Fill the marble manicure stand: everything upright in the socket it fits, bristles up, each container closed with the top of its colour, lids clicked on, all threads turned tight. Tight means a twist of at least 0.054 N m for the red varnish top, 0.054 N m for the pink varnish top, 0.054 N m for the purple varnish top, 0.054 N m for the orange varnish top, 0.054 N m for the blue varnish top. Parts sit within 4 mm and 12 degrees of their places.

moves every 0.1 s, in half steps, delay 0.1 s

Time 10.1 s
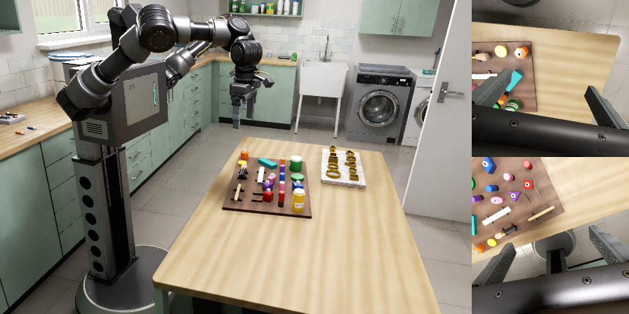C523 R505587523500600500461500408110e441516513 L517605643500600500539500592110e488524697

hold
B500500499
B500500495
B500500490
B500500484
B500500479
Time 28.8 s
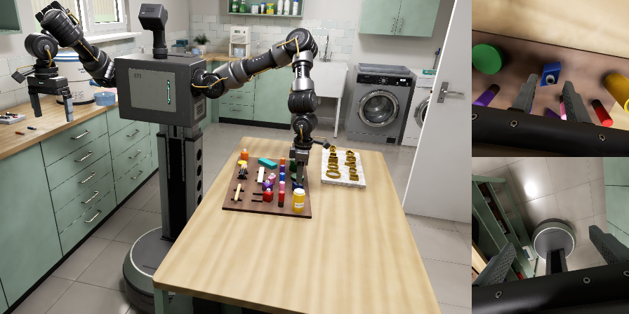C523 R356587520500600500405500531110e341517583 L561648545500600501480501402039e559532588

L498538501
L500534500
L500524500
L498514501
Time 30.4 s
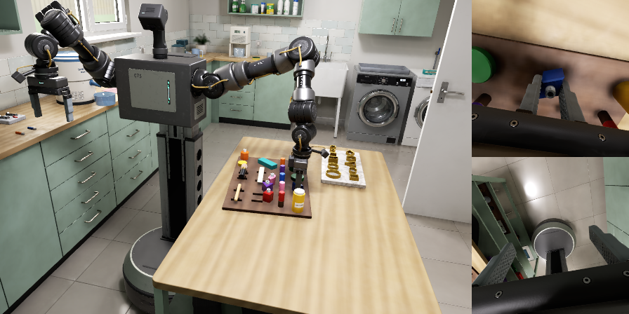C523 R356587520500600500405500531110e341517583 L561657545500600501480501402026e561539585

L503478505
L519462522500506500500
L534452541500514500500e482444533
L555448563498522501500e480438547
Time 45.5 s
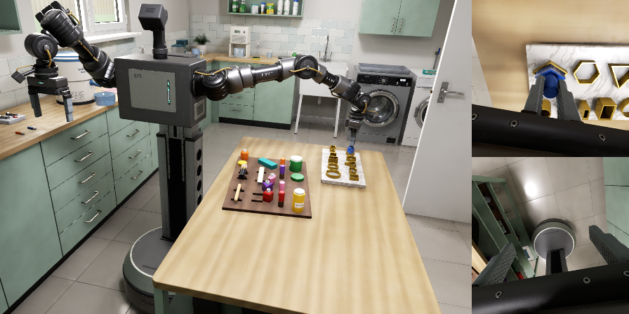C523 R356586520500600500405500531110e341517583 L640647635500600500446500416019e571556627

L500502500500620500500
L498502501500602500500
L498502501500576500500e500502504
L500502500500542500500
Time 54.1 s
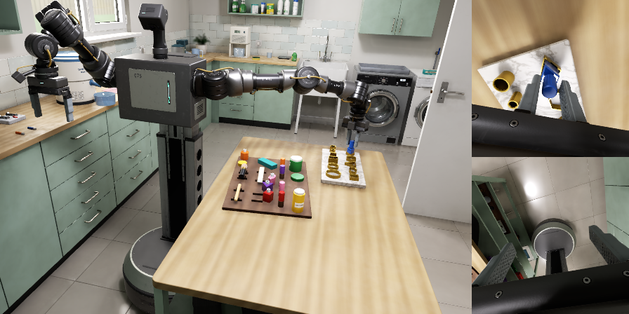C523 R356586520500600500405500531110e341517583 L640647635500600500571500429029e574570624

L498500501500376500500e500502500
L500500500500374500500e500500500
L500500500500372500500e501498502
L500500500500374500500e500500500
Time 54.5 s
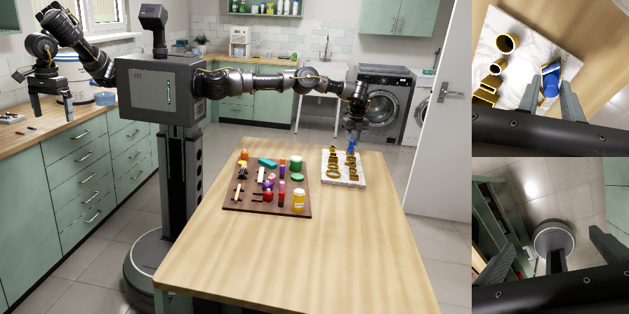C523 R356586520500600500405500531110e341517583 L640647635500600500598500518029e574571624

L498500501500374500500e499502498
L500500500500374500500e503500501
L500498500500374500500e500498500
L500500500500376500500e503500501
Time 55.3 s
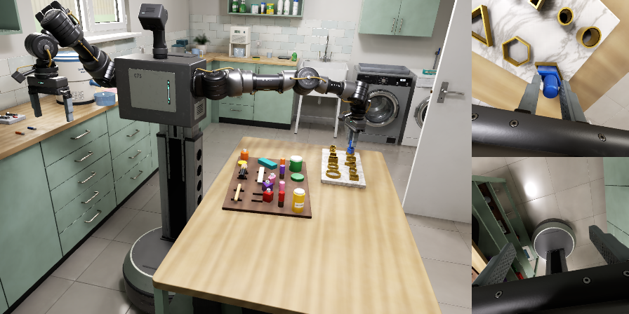C523 R356586520500600500405500531110e341517583 L640647635500600500483500599029e574571624

hold
L500500500500510500500
L500500500500548500500
L500500500499592498500
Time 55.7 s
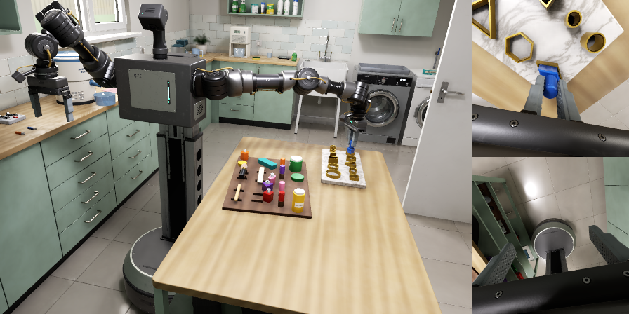C523 R356587520500600500405500531110e341517583 L640647635499600500477500597019e574571624

L500502500499620498500
L500502500500626500500
L500502500500626500500
L500500500500624500500
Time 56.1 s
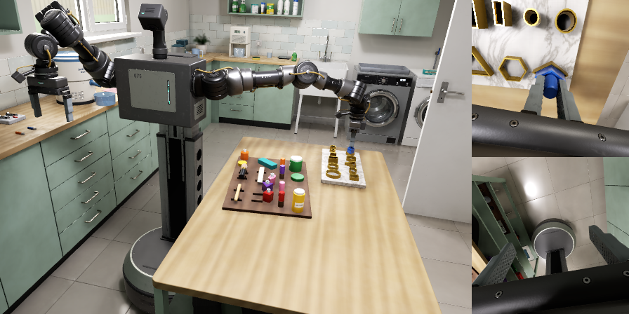C523 R356587520500600500405500531110e341517583 L640647635500600500547500588019e573565627

L500500500500626500500
L500500500500626500500
L500500500500626500500
L500500500500624500500
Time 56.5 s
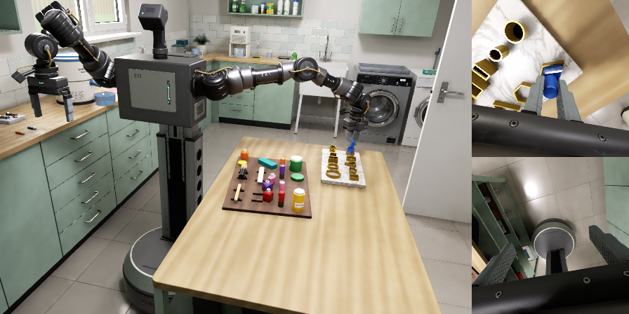C523 R356587520500600500405500531110e341517583 L640648635500600500597500523019e572560628

L500500500500626500500
L498500501500626500500
L498500501499626498500e500498504
L500500500499624498500
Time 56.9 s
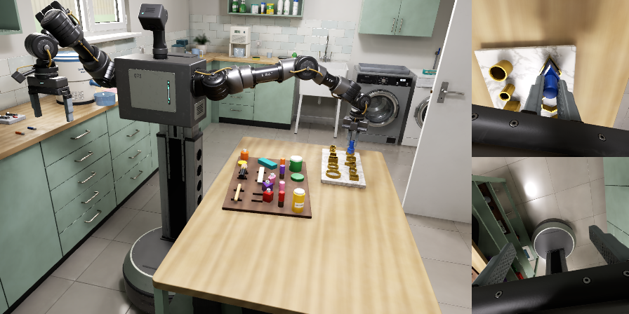C523 R356587520500600500405500531110e341517583 L640648635500600500581501441019e572557627

L499500498498626501500
L500500500501628502500e501504497
L500500500500626500500
L500500500500626500500e498502505
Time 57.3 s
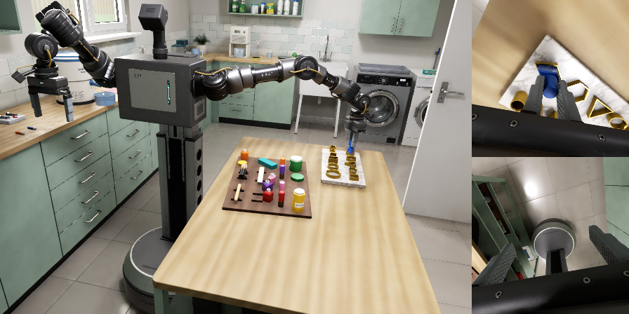C523 R356586520500600500405500531110e341517583 L640648635500600500519500402020e572557627

L498500501499626498500
L500500500500626500500
L498500501500626500500e502500499
L499500498500624500500
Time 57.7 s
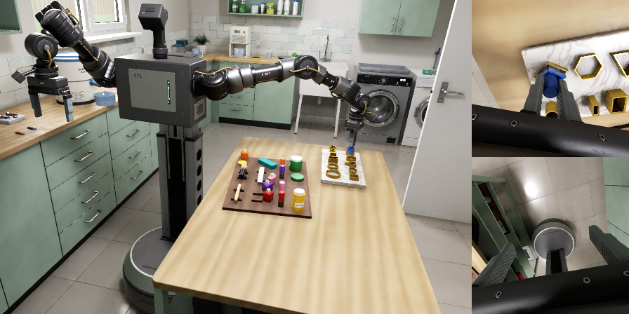C523 R356586520500600500405500531110e341517583 L640648635500600500431500428020e572557627

L499500498500602500500
L498500501500578500500e501502502
L498500501500542500500
hold
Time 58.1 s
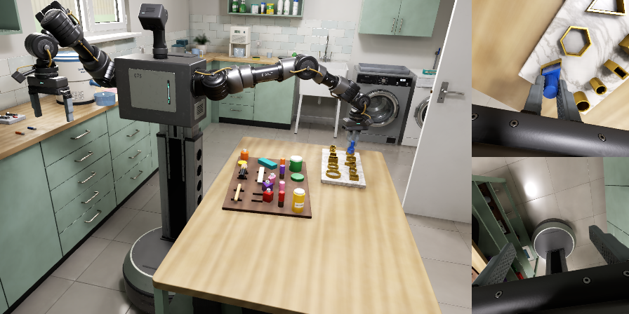C523 R356586520500600500405500531110e341517583 L640648635500600500400500490020e572557627

L500500500501504502500
hold
hold
hold
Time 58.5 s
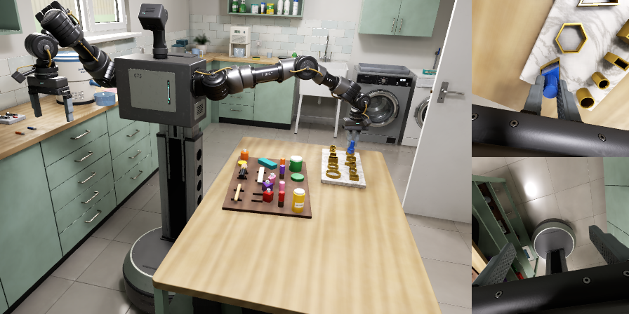C523 R356587520500600500405500531110e341517583 L640648635500600500400500498020e572557627

L498500501499500498513
hold
hold
hold
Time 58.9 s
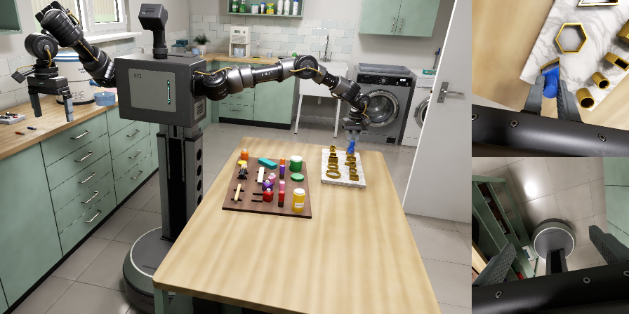C523 R356587520500600500405500531110e341517583 L640648635500600500400500498026e571557628

hold
hold
L500492500
L500480500
L499462498
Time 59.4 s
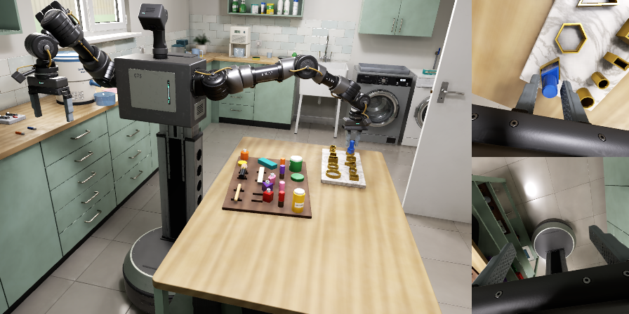C523 R356587520500600500405500531110e341517583 L640647635500600500400500498033e571557628

L494446497
L477442483500498500500
L454454461500496500500
L431474440500494500516
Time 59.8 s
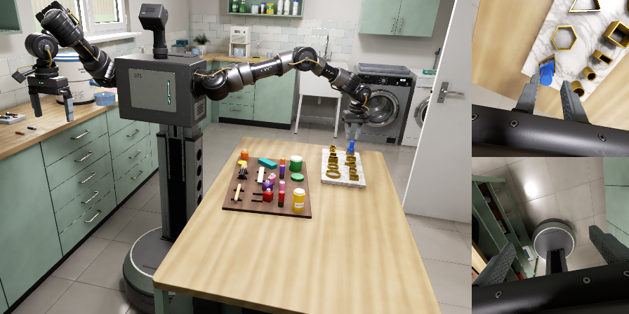C523 R356586520500600500405500531110e341517583 L639639634501600500400501497033e569548627

L414490426498494501500e466418491
L403498419499492503500e465428494
L399500416499492503500
L400498418501492502500
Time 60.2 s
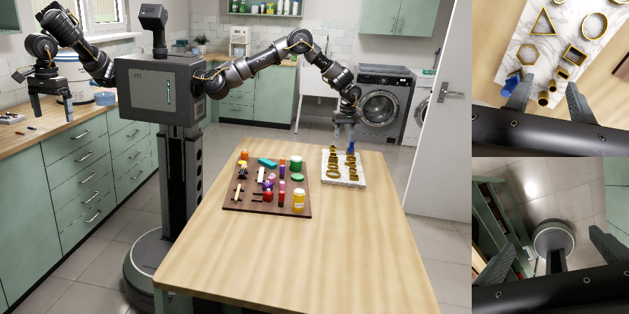C523 R356587520500600500405500531110e341517583 L621636618500600500400500492049e563532625

L402498417500492500500
L402500417498492501500
L401500415498492501500
L400500418499492503500
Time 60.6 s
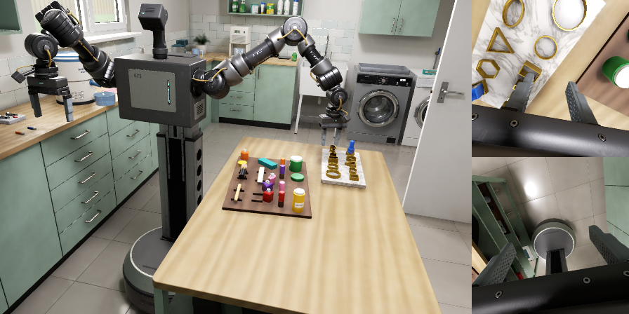C523 R356587520500600500405500531110e341517583 L601635602501600500401501487049e557522622

L402500417500492500500
L402500417500492500500
L402500417500492500500
L401500415499492503500
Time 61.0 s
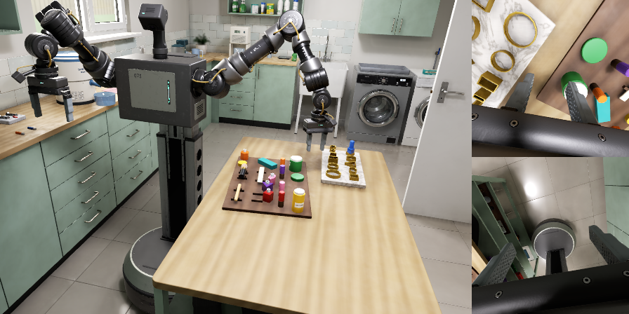C523 R356587520500600500405500531110e341517583 L582635586501600500402501482049e553517617

L402500417499492503500
L402500417498492501500
L400500418498492501500
L401506420500494500500
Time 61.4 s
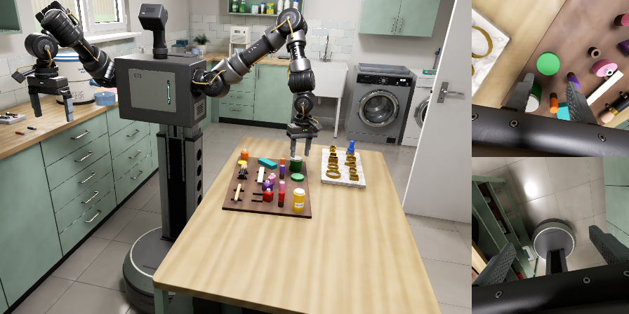C523 R356586520500600500405500531110e341517583 L562635569501600500403501476049e552515608

L403518419501494502500
L406532419500492500500
L408546420498492501500
L421548434498494501500
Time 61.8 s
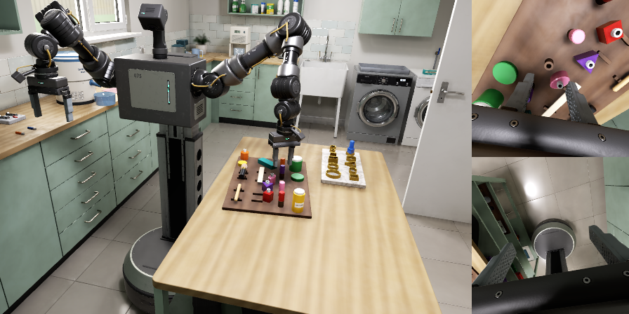C523 R356587520500600500405500531110e341517583 L544640553501600501404501471049e552519593

L438540449499496503500
L463524470
L483508486498498501500
hold
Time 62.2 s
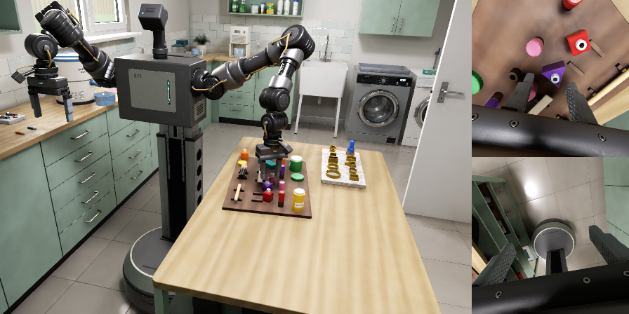C523 R356587520500600500405500531110e341517583 L533647544500600501405500469049e553529579

hold
hold
L500506500
L500514500
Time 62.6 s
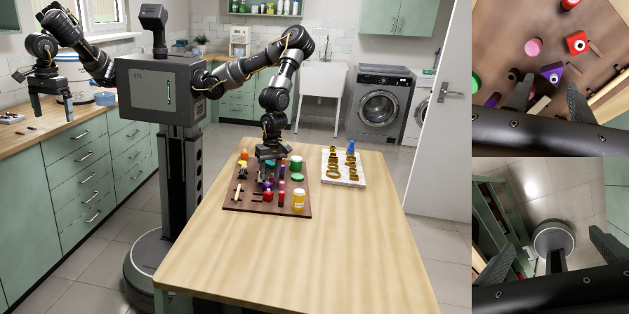C523 R356586520500600500405500531110e341517583 L533646544500600500405500468049e553529579

L500526500
L501536502
L502538499
L500534500
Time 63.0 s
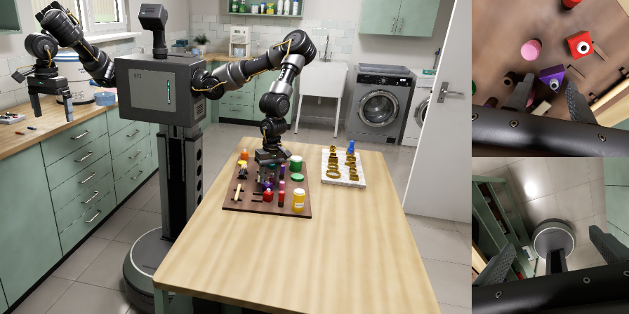C523 R356587520500600500405500531110e341517583 L533652544500600500405500468049e555533577

L500524500
L499514503
L500504500
hold
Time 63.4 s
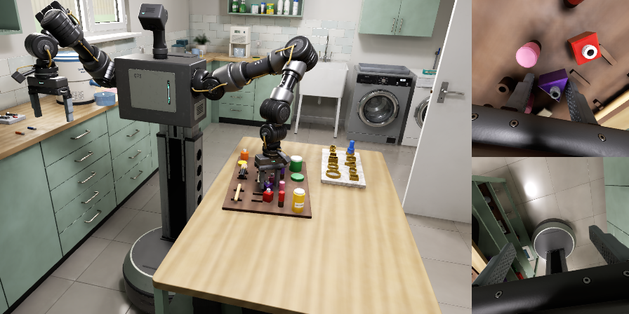C523 R356587520500600500405500531110e341517583 L533656544500600500405500468049e556538575

hold
L500500500500500500460
L500500500500500500460
L500500500500500500460
L500500500500500500490
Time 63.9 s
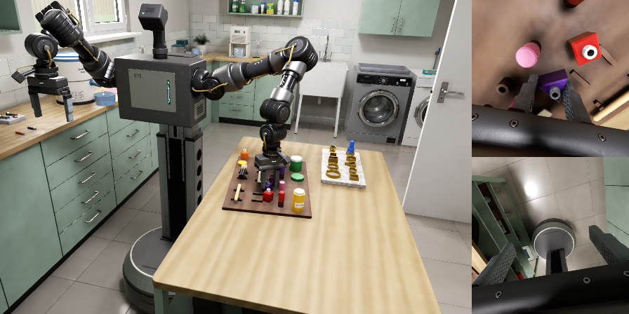C523 R356587520500600500405500531110e341517583 L533657544500600500405500468036e556538575

L500500500500500500490
L500500500500500500490
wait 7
L501488502
L507476505500494500500
L528460519500478500500e491452534
L554450536500458500500
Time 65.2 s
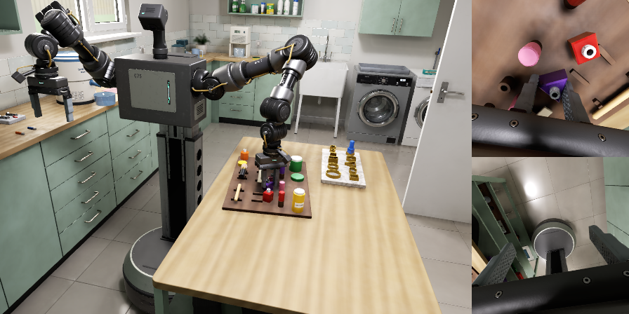C523 R356587520500600500405500531110e341517583 L534655544500600500405500467035e556536576

L583450552500438500500
L601458563500424500500
L611476569502418499500
L613488568502416499500
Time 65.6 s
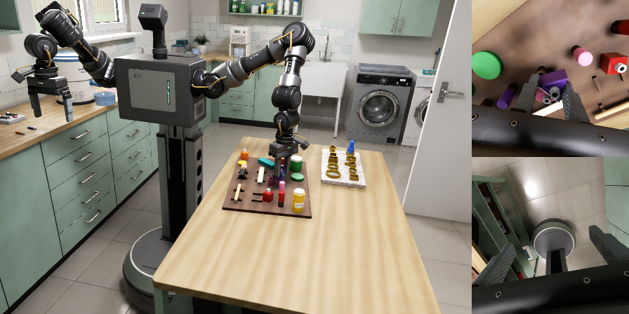C523 R356587520500600500405500531110e341517583 L548646553500600499424499435035e556526590

L612498567502416499500
L610498568500416500500
L611500569502416499500
L611498569502416499500
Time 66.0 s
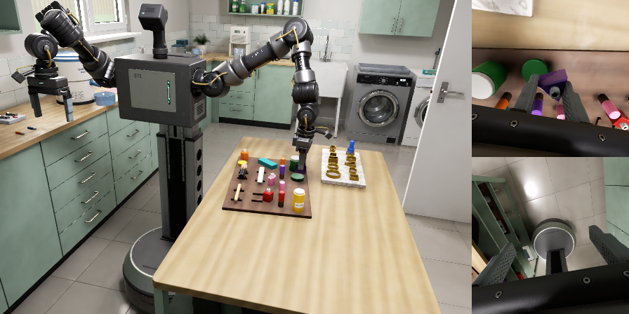C523 R356587520500600500405500531110e341517583 L570644566499600500472500404035e558524603

L610500568502416499500
L610500568499416498500
L611500569499416498500
L611498569501418497500
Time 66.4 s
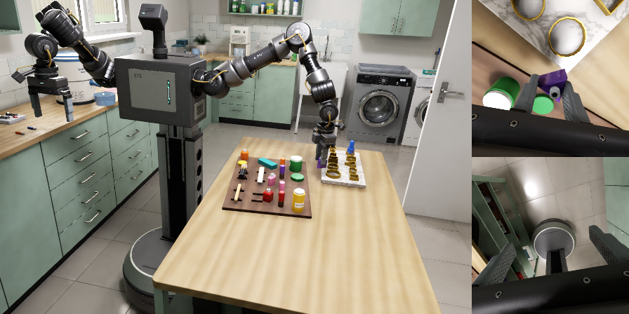C523 R356587520500600500405500531110e341517583 L591644580499600500529500404035e561528612

L611498569502416499500
L609500566502418499500
L606504565500420500500
L599508560500426500500
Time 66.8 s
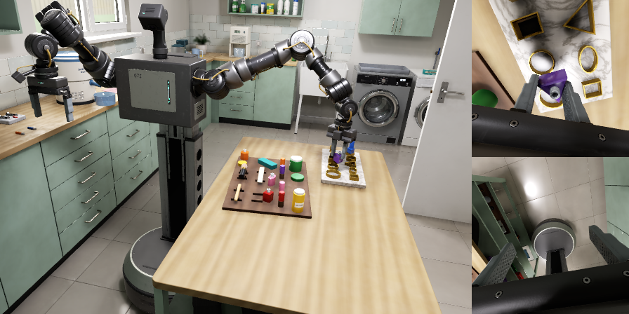C523 R356586520500600500405500531110e341517583 L613644593499600500576500436035e565536617

L578512546501440497500
L553516530501460497500
L525512516501480497500
L507504505
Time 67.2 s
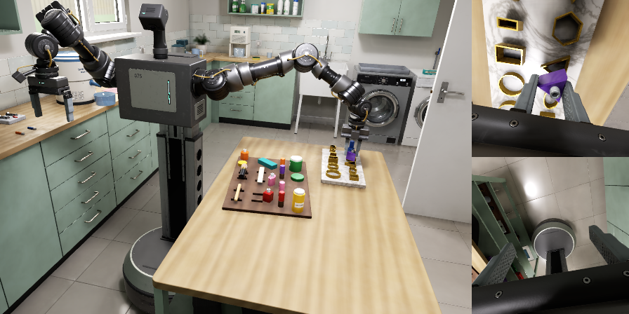C523 R356586520500600500405500531110e341517583 L629647603500600500596500472035e570548618

hold
hold
hold
L500504500
